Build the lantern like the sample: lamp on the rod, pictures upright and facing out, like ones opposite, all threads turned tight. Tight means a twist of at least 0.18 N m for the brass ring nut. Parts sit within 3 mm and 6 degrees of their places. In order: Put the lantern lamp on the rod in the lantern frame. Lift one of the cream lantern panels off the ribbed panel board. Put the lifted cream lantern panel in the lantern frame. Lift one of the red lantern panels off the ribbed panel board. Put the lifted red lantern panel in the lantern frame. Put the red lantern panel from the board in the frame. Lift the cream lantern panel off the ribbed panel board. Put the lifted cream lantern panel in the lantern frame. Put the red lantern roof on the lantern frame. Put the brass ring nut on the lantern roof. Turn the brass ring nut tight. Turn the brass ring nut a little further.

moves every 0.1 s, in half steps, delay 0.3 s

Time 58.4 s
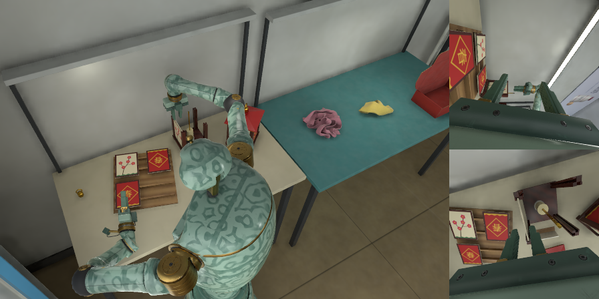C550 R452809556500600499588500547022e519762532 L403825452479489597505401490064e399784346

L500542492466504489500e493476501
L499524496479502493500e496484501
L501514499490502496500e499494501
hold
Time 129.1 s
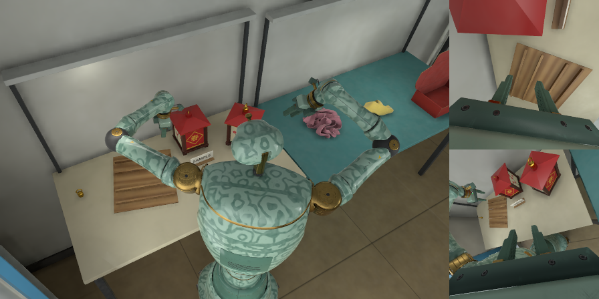C550 R573749503445580524582545535030e656739456 L434810531485599507527511404046e406752464

L418534405498516514500e494570378
L418532405496516516500e507566384
L420534406494514515500e519564387
L415536408494514515500e529558389
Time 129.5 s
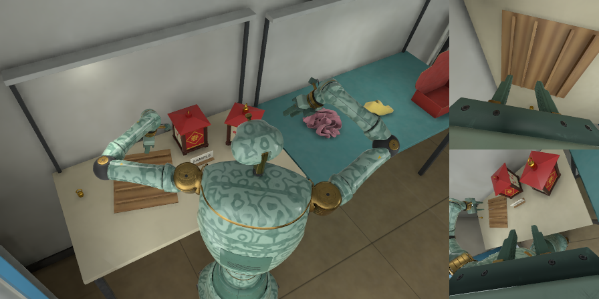C550 R573749503445580524582545535030e656739456 L417817512477597512515515402046e398764440

L412534414494514515500e537554401
L407534420493514517500e542550415
L402536429491514516500e542546431
L395538441492514514500e534536454
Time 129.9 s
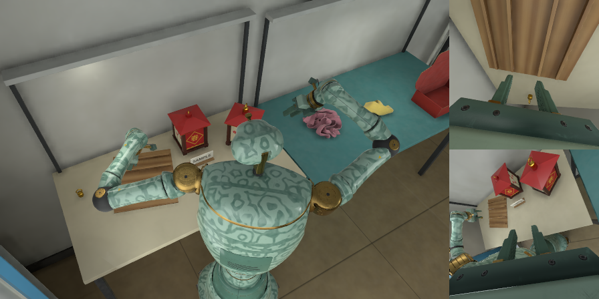C550 R572749503445580524582545535030e656739456 L397825491468594513501514401046e403781410

L390540452492514514500e517508468
L385538465492514514500e502494490
L383536480493512512500e493498512
L388534495494510510500e490508530
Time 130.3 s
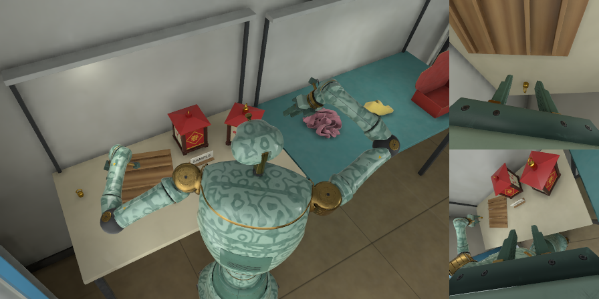C550 R573749503445580524582545535030e656739456 L379832479460591512491509401046e409788401

L401530504494510508500e486504540
L424520505497508507500e485500535
L451512503500504506500e491498522
L475504503e495498511
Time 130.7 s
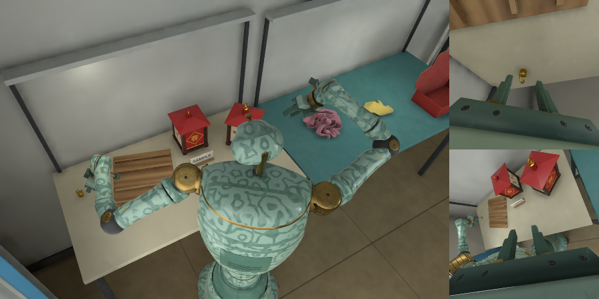C550 R572749503446580525582545535030e656739456 L355840475454588511482503402046e408788402

L491498501498500504500e498498506
L498498499499500502500
hold
hold
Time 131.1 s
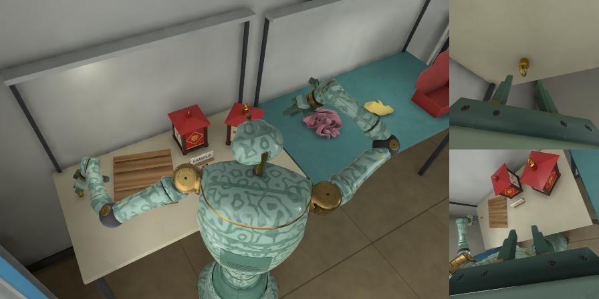C550 R572749503446580525582545535030e656739456 L343843476452587511478500402046e406787408

hold
hold
L502500501
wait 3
L501500503500494500500
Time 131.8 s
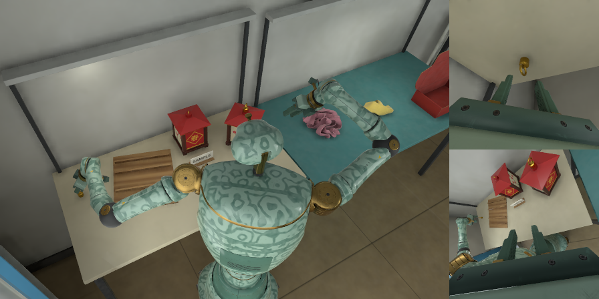C550 R572749503446580524582545535030e656739456 L343843476451587511478500402046e406787408

L500500504500486500500
L500504506500480500500
L498514506500476500500
L491532505500480500500e497510529
